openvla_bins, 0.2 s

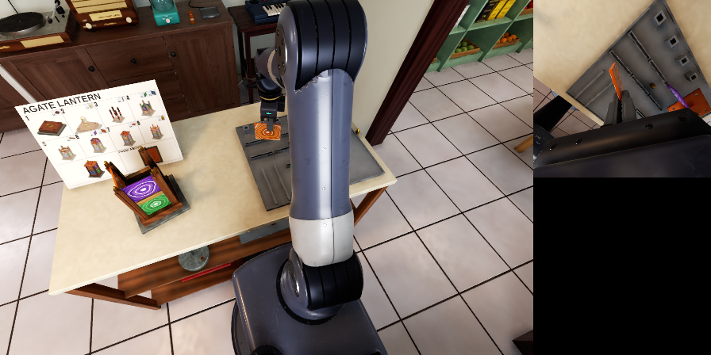R 12 -172 789, 2 54 84, 9 -84 54, 4. Base. Camera 757, 0 -55 -84

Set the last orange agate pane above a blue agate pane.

95 134 108 128 140 145 1 128 128 128
